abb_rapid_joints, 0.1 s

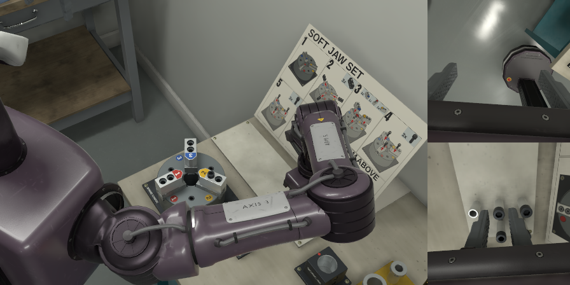R joints 107 52 -128 89 -66 10 63, 509 -346 926, 0 0 -100, 89 -45 0, 26. L joints -25 145 26 89 -78 48 120, 495 346 1214, 0 0 -100, 0 -100 0, 110. Torso joints 777. Base. Camera -191 -500 1973, 55 31 -78, 51 -86 1
T_ROB_R: MoveAbsJ [106.7,52.5,-127.7,89.2,-65.6,10.3,62.6], vmax, fine, tool0;
T_ROB_R: g_MoveTo 25.6;
T_ROB_L: MoveAbsJ [-24.7,145.3,26.3,89.5,-77.8,48.4,120.4], vmax, fine, tool0;
T_ROB_L: g_MoveTo 110.0;
Set_torso [777.1];
Set_base [0.0,0.0,0.0];

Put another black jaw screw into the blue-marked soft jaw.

T_ROB_R: MoveAbsJ [104.8,52.7,-126.2,88.7,-65.7,9.3,62.1], vmax, fine, tool0;
